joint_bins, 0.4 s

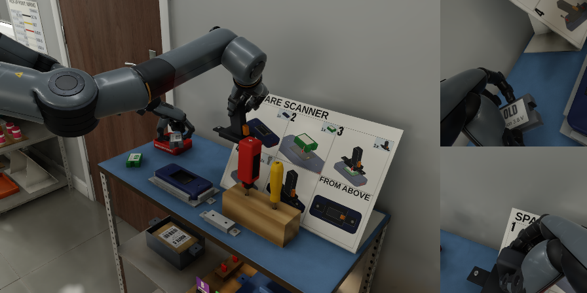R joints 63 39 -38 59 88 -64 2, 744 -150 254, -19 41 -89, 91 42 0, 22, tips 17 25 123, 25 63 125, 6 63 124, -14 43 56. L joints 41 34 -59 93 17 -65 60, 633 68 87, 5 6 -100, -99 13 -5, 23, tips 16 -20 108, 26 -74 109, 6 -45 64, -14 -42 57. Torso joints 716. Base. Camera 347 -958 610, 35 82 -46, 92 -39 0

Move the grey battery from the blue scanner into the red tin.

129 128 128 127 128 128 128 20 128 128 128 128 128 128 128 128 128 128 128 128 132 170 128 136 183 178 54 23 128 128 128 128 128 128 128 128 128 128 128 128 128 128 128 128
